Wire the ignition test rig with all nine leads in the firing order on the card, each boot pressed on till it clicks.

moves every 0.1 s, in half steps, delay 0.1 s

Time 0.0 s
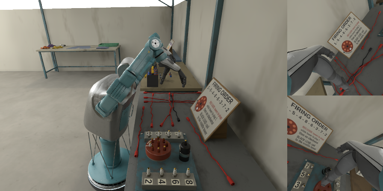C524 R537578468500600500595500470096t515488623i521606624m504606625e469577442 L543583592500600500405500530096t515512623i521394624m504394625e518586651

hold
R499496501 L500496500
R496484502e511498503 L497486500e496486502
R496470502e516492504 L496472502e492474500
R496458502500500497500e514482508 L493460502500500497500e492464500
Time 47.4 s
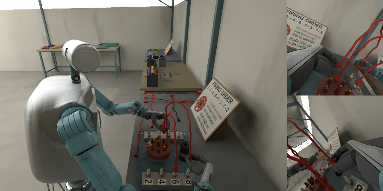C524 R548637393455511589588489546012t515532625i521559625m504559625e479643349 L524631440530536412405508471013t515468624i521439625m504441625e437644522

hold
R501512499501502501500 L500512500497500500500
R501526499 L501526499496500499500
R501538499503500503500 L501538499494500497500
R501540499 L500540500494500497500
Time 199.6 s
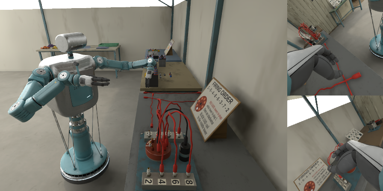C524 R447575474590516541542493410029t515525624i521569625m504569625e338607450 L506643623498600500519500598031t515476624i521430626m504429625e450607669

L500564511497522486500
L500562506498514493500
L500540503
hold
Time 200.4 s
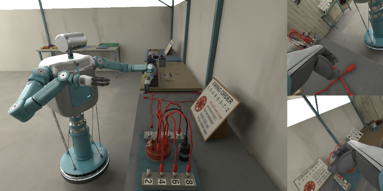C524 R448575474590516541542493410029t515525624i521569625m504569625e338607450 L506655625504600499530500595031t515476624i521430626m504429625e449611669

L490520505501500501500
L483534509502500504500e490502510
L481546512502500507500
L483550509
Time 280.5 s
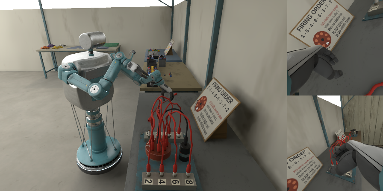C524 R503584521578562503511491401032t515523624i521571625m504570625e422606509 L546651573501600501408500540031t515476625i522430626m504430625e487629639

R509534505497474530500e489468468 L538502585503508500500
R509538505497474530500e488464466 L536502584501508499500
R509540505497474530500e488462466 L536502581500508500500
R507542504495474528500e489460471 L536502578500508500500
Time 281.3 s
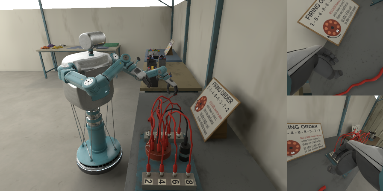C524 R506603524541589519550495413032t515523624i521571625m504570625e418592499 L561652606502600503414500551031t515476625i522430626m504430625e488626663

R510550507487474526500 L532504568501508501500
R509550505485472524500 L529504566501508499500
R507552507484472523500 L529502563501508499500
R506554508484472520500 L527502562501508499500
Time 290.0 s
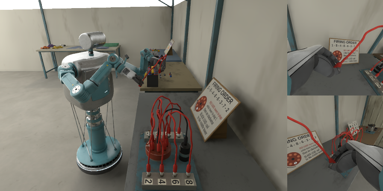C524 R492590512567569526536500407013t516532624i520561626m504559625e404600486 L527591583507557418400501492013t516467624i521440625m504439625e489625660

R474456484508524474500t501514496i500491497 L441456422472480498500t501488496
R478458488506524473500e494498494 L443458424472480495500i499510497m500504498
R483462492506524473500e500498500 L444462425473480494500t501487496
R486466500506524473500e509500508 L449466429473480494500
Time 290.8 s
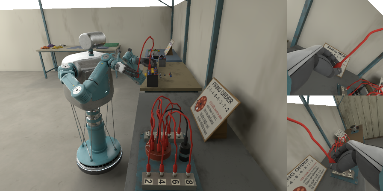C524 R488575511594535502502500400012t516532624i521561625m504559625e407601489 L507576554536520409407500463013t515468624i521440625m504439624e487626624

R506500525499518480500 L481500465480484492500
R506502517500510489500 L490502482489490495500
hold
hold
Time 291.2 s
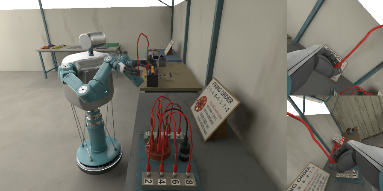C524 R489574514596526494493500400012t516532624i521561625m504559625e411602493 L505575549544511411410500456013t515468624i521440625m504439624e483627620

R500500500500500500500 L500500500
hold
hold
hold
hold
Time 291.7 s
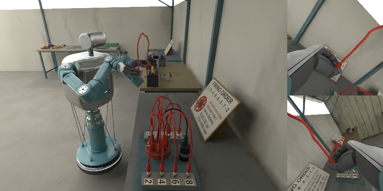C524 R489575514596526494493500400012t516532624i521561625m504559625e411602493 L505575549544511411410500456013t515468624i521440625m504439624e483627620

hold
B501497501
B504490503
B508481505
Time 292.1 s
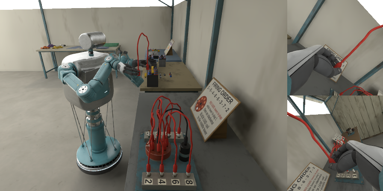C524 R489574513596526494494500400012t516532624i521561625m504559625e411602491 L504575549544511411410500455013t515468624i521440625m504439624e483627618

B512472507
B515464510
B518457512
B521451513
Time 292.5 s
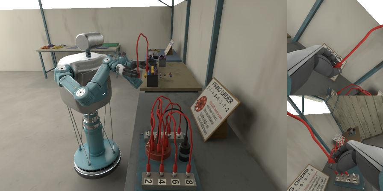C524 R488574500596526497497500400012t516532624i521561625m504559625e411602476 L503575536547511412412500453013t515468624i521440625m504439624e480627606

Rt500514495m500496498 B524446515
B526443516
B527440517
B527438517
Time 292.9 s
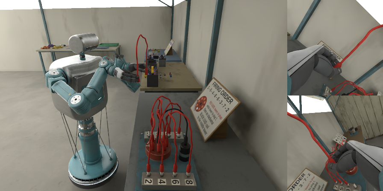C524 R489575479597526501501500400012t515533624i521561625m504560625e413602451 L502575515551511415414500449013t515468624i521440625m504439624e475627584

B527437517
Lt500487496 B527438517
B526440517
B525443516
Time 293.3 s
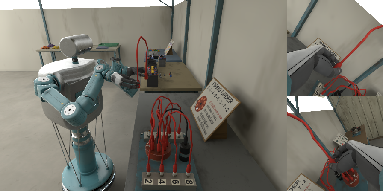C524 R490575455596526506507500400012t515533624i521561625m504560625e416602424 L502575493555511417417500444013t515468624i521440625m504439624e471627560

B523448515
B520454513
B517460511
B514467509
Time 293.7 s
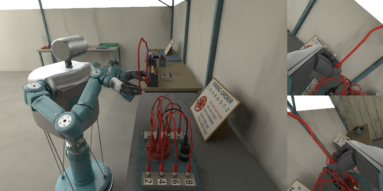C524 R493575438596526510511500401012t515533624i521561625m504560625e420602404 L502575475559511420419500441013t515468624i521440625m504439624e469627541

B511476507
B507484504
hold
hold
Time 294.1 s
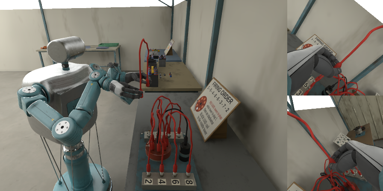C524 R494575431596526512512500401012t515533624i521561625m504560625e421602396 L503575469560511421420500440013t515468624i521440625m504439624e469627534

hold
hold
hold
hold
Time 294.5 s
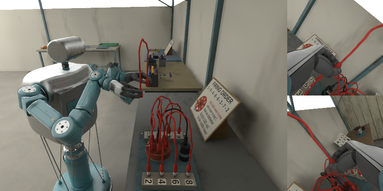C524 R494575432596526512512500401012t515533624i521561625m504560625e421602397 L503575469560511420420500440013t515468624i521440625m504439624e469627535

hold
hold
hold
R503512497500500506500 L503518500504500498500
R507528496499498510500 L507540498506498497500
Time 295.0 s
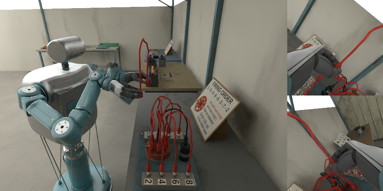C524 R494575432596526512512500401012t515533624i521561625m504560625e421602396 L503575469560511420420500440013t515468624i521440625m504439624e469628535

R510552495499498513500 L511570497510498495500e481536543
R508574494498498514500 L513594495511498494500e475542556
R506590497 L510608498e466546559
R503600500 L504612498504500498500e461546556
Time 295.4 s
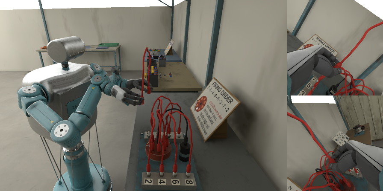C524 R495587430593535512513500401012t515533624i521561625m504560625e417609395 L505592469561514422421507439013t515468624i521440625m504439624e463637545

R500604500501500501500 L501612499e458542551
R500604500 L500612500e459536546
R500602500 L500612500e460530542
R503598500e463560509 L500610500e461526535
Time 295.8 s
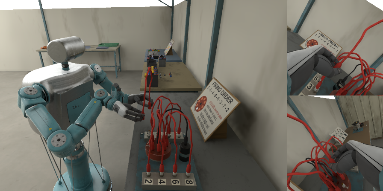C524 R495609430593536513513501401012t515533624i521561625m504560625e410620394 L505615468561515422421508439013t515468624i521440625m504439624e455644555

R510582501e471554516 L500600500e467520526
R520566502e486534517 L499586501e474516519
R531546505 L499560501e482510510
R534534505 L500536500e490506505
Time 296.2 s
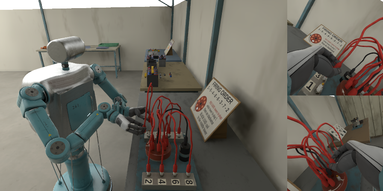C524 R498625431592536513513501401012t515533624i521561625m504560625e407628398 L505635469561515422421508439013t515468624i521440625m504439624e449648560

R528520505i500490496m501495498 L500516500
R520514502t501513496 L500504500
hold
Ri499491497
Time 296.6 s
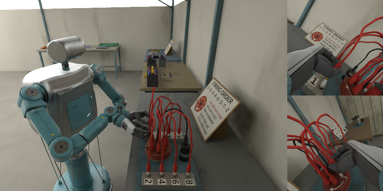C524 R504630432592536513513501401012t515532624i522560625m504560625e408629400 L505638469561515422421508439013t515468624i521440625m504439624e448648560

hold
R500500500
hold
hold
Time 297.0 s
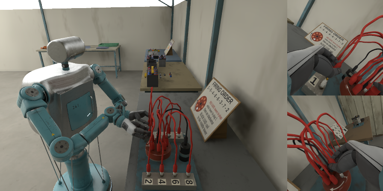C524 R504630432592536513513501401013t515532624i521560625m505560625e408629400 L505638468561515422421508439013t515468624i521440625m504439624e448648560

hold
L501498501
hold
hold
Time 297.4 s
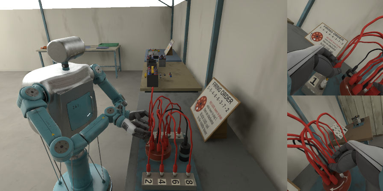C524 R504630432592536513513501401013t515532624i521560625m505560625e408629400 L505638469561515422421508439013t515468624i521440625m504439624e448648560

hold
R500512500503500503500t502516495i499489497m500494498 L500512500500500506500t501485496i500512496m500505498
R500526503506500503500t502517494i499489496 L501526501497500511500t501484495i500512495
R500538503507502504500e488522513 L501538501499500513500
R499544501507502504500m500494497e482530519 L501540501499500510500
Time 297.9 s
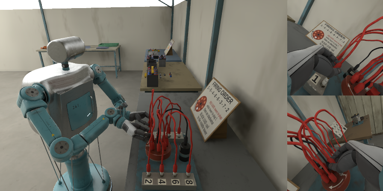C524 R504634432592537514513504401012t516533624i521560625m504559625e407631401 L506643469560518422421503439013t515468624i522441625m504439624e447649560

R500538500e483526515 L500534500500500506500
R500528500500500500500 L499528501i499511496
R500524500496500499500 L499524501503500497500
R500532503494500500500t500519493i500487495 L500526500504500496500t501482494i499512496m500505498
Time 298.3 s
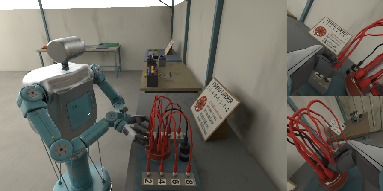C524 R504640432592536514513505401012t518533624i521560625m504559625e404635403 L505648469560519422421502439013t516468624i522440625m504440624e445650561

R501538501493500502500t499522492i499485495m500494498 L501528499504500496500t500483495e482512496
R501542499492500503500t497524491i499484494m500493498e490516510 L503532500506500494500t498481494i499514495e476514496
R503546497493500504500t497524491m500492497e486522515 L503532500507500496500t498479492i499516494m501505498
R504548496494500506500e488520516 L504532498507500498500t497477491i498518493
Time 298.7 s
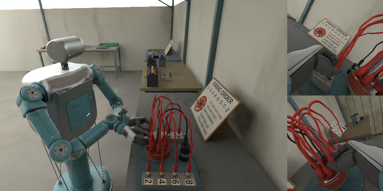C524 R503643433593535512513499401011t523533624i522560625m504558625e403637405 L505652469561518423421507439012t520468624i523440625m504441624e442651560

R506538497 L504528498t495477491
Lt498476490i498517493
hold
hold
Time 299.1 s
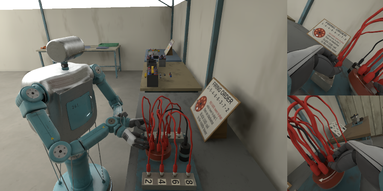C524 R503646432592537511513498401009t520534624i522561625m504557624e402639406 L505653469561518423421508440011t521467624i523439625m505441624e442651560

hold
hold
R506506506 L507508501
R506502506 L507498501
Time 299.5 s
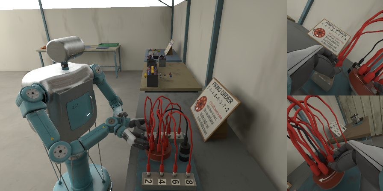C524 R503646432592537511513498401009t520535624i522561625m504557624e402639406 L505653469561518423421508440011t522467624i523440625m505441624e442651560

R506500506t499522491i499483493m501494497 L506496500
R504500504 L506494500
hold
hold
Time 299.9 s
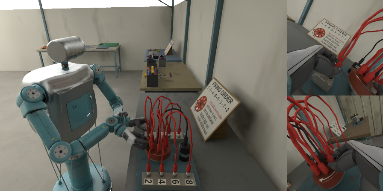C524 R503646432592538511513498401010t520534624i523561625m504557624e402639406 L505652469560520423421508440012t519467624i523440625m505441624e442652560

hold
Rt500522491m500506499
Lt500475491
R504500504500500500500m500509502
